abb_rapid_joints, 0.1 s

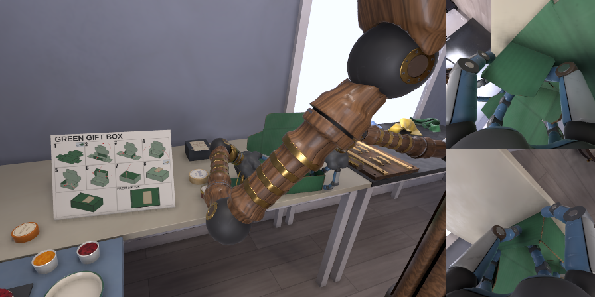R joints 62 42 -118 130 12 -97 -17, 509 -96 62, 44 -2 -90, 7 100 1, 18, tips 0 -10 179, 70 0 179, -1 28 184, -85 0 178. L joints 77 35 -94 97 88 -79 -78, 562 131 51, -5 -82 -58, 4 57 -82, 54, tips 0 44 177, 84 1 184, 0 -30 179, -100 -1 181. Torso joints 396. Base. Camera -239 662 632, 84 -32 -44, -34 -94 4
T_ROB_R: MoveAbsJ [62.0,42.2,-117.9,130.2,12.1,-96.6,-16.7], vmax, fine, tool0;
T_ROB_R: g_MoveTo 17.7;
T_ROB_R: Set_thumb [0.0,-9.5,179.4];
T_ROB_R: Set_index [70.1,0.0,179.2];
T_ROB_R: Set_middle [-0.8,27.8,184.3];
T_ROB_R: Set_ring [-85.1,-0.3,177.6];
T_ROB_L: MoveAbsJ [77.2,34.8,-93.9,96.7,87.8,-78.5,-78.2], vmax, fine, tool0;
T_ROB_L: g_MoveTo 54.0;
T_ROB_L: Set_thumb [0.0,43.8,176.9];
T_ROB_L: Set_index [83.8,1.2,183.5];
T_ROB_L: Set_middle [-0.2,-29.8,179.0];
T_ROB_L: Set_ring [-100.1,-1.1,180.6];
Set_torso [396.3];
Set_base [0.0,0.0,0.0];

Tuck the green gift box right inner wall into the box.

T_ROB_R: MoveAbsJ [61.8,42.1,-117.5,128.3,13.9,-96.2,-17.6], vmax, fine, tool0;
T_ROB_R: g_MoveTo 1.9;
T_ROB_R: Set_thumb [0.0,-9.4,179.3];
T_ROB_R: Set_index [70.1,0.2,179.2];
T_ROB_R: Set_middle [0.4,16.1,180.0];
T_ROB_R: Set_ring [-73.8,-0.7,180.3];
T_ROB_L: MoveAbsJ [76.7,34.7,-93.6,95.7,88.3,-78.7,-78.8], vmax, fine, tool0;
T_ROB_L: g_MoveTo 70.0;
T_ROB_L: Set_thumb [0.0,59.2,180.5];
T_ROB_L: Set_index [76.4,-0.6,184.5];
T_ROB_L: Set_middle [-0.2,-29.7,179.0];
T_ROB_L: Set_ring [-97.4,-2.4,181.4];
Set_torso [395.2];
